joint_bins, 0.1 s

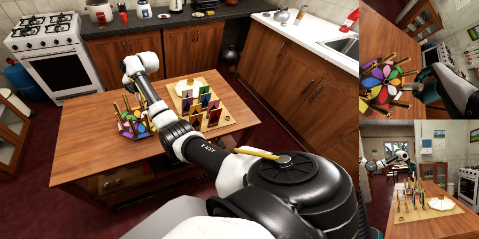R joints 47 2 68 16 -77 -47, 673 -226 1032, 21 -22 -95, 74 67 1, 15, tips 15 30 124, 24 60 126, 6 58 125, -10 43 56, -22 42 51. Torso joints 444. Base. Head -35 50. Camera 53 -50 1542, 52 -37 -77, -58 -82 0

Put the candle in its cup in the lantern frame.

128 128 128 128 128 128 1 128 126 129 128 129 129 128 128 129 128 128 128 128 128 128 128 124 124 132 128 128
